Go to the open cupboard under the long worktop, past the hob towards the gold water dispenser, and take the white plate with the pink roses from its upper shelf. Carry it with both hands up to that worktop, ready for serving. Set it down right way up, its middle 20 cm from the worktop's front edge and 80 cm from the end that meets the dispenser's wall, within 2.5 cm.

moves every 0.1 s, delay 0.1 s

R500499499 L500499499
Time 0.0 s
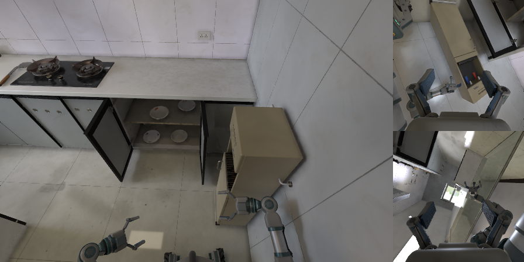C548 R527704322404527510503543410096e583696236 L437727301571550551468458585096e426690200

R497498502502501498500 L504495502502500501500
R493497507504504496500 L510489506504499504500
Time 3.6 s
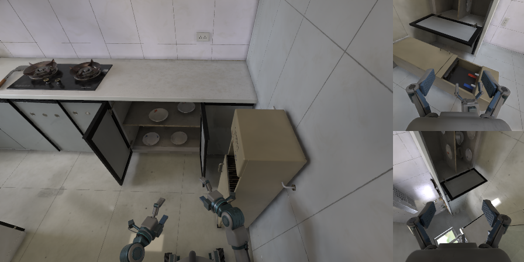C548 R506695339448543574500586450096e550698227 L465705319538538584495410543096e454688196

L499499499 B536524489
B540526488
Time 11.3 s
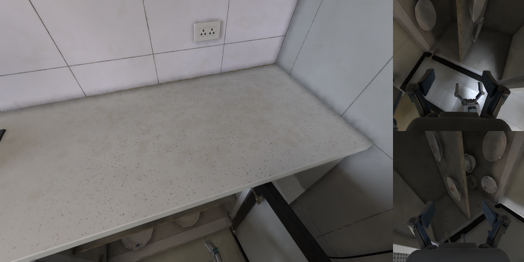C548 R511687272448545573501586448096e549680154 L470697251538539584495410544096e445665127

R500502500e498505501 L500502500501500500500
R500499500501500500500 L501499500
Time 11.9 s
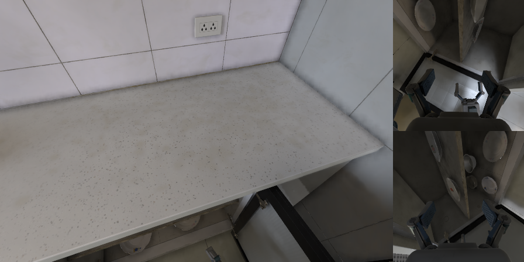C548 R511684269448543574501586450096e548678151 L470694248538538584495410543096e444663124

R501500507500499499460 L501498511499501501460
R501500516500498497460 L503496524498503502460
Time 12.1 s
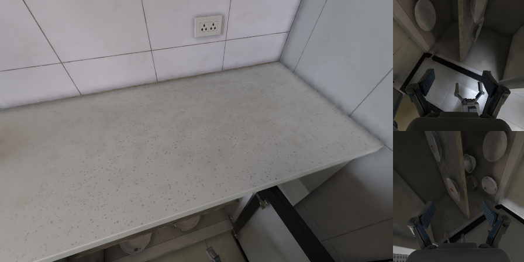C548 R512684270448543573501586450093e548679153 L470694250539538584496410543094e446664126

R501501525500498495460 L504494537497505504460
R500501530501497494460 L505493544497505505460
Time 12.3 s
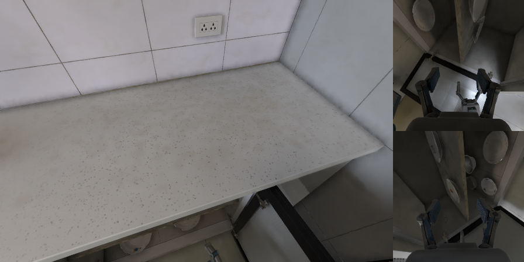C548 R512685275448545573505586450059e548682159 L471693258541541582500411545061e449672134

R500502533501497493465 L505493548497505505463
R501502534501497493500 L505493548496506505500
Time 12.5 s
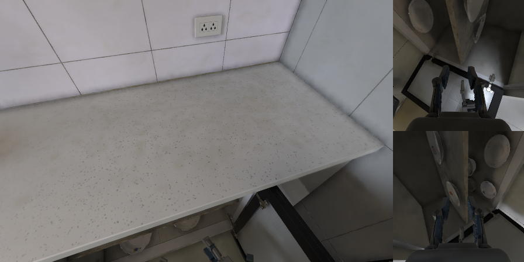C549 R511685282449547572511586451027e547686168 L472692268542544579505412547028e452681147

R501502534501498493500 L504493548497507505500
R501502533501498493500 L503494549498506505500
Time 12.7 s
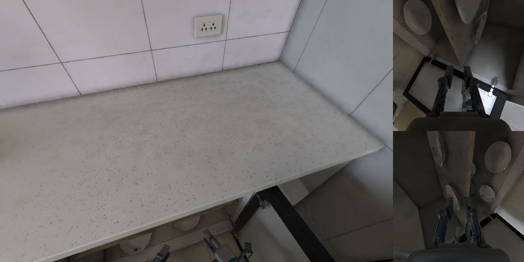C549 R511686290450550571517586452024e547688177 L473691279545548576510413549024e451687161

R501502533501499494500 L502496549498506506500
R502503534501500493500 L501497549498507506500
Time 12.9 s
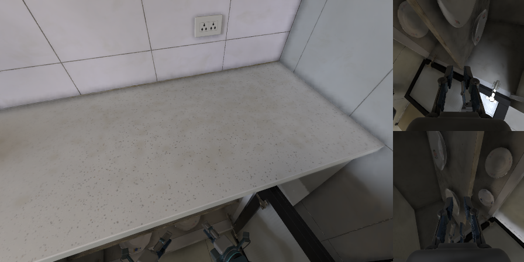C549 R512687297451551571521585452024e547689185 L474690290546551573516414549024e449690176

R502504535501500493500 L500498548499507506500
R502504535501501493500 L499498548500507506500
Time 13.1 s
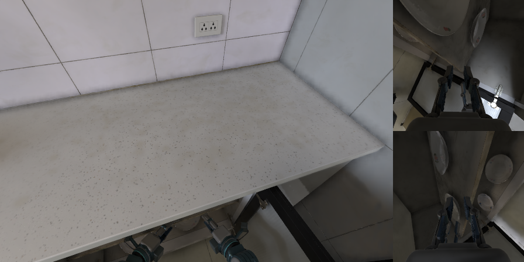C549 R512688305454554571526584453024e547690193 L474690301548553570522416549024e446691189

R502505534501502493500 L498500549501507507500
R502505535501502493500 L497501549502507507500
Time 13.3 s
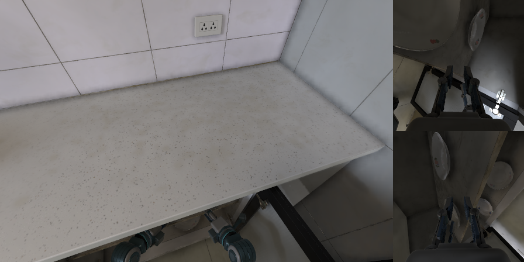C549 R512689313458556572530583453024e546690200 L474690312549556567529417547024e443690201

R502505535501503493500 L497502548502508507500
R503505535501504493500 L496503548502508507500
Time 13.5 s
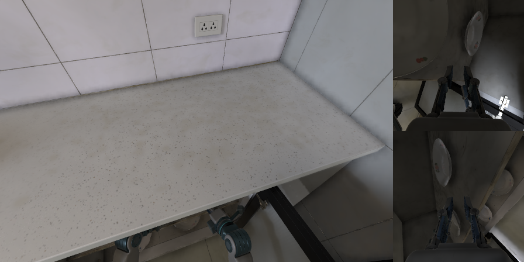C549 R513691320462557573533582453024e545688207 L473691322550557565536418544024e441687212

R503506535501505493500 L494505548503508507500
R503507535501505493500e496492531 L494507548504508508500
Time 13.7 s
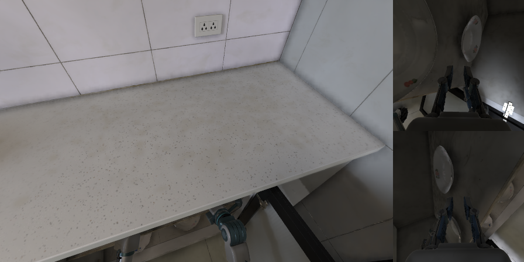C549 R513692328468559574536580452024e544687213 L472692333551559563543419541024e438683223

R502508535501505493500e496491530 L493507548505508508500
R502507534501505493500e501491530 L492507545504508507500
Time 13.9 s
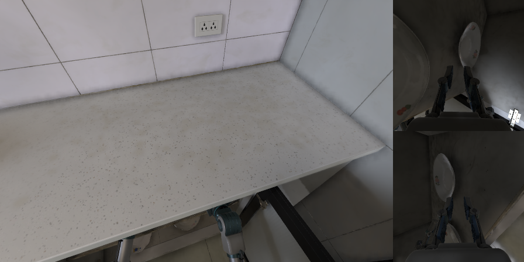C549 R514694336474560575539578451024e543685219 L471694344552560561550421535024e437677232

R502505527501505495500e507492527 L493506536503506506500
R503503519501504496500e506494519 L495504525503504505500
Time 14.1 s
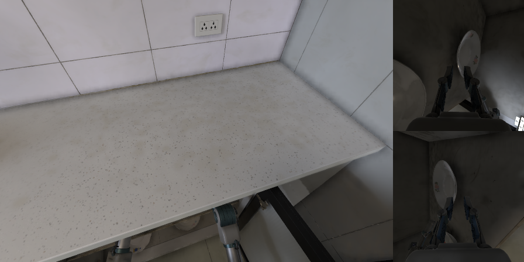C549 R514696342479561577540577450024e545683225 L470695352552561559555423531024e436671240

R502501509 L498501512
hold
